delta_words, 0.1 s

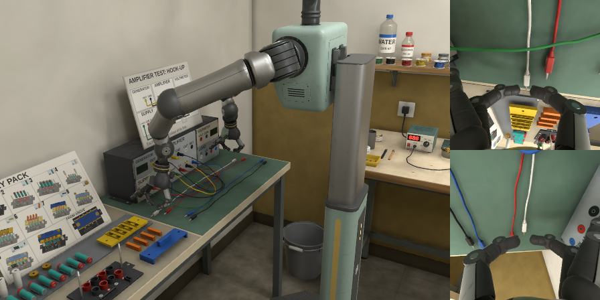R 13 746 1925, 2 97 25, -91 -9 41, 14, tips 0 -17 129, 23 103 129, 0 15 131, -23 103 129. L -292 784 1444, -20 97 -17, 85 8 -52, 14, tips 0 17 129, 23 -103 129, 0 -15 130, -23 -102 129. Base. Camera 815, -1 36 93, 100 3 0

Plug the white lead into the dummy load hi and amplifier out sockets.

R right 6 down 26 away 20 cw 7 close 1t500500500i500500500m500500500r500500500 L left 1 down 1 tipaway 0 close 1t500500500i500499500m500500500r500499499 B500500500
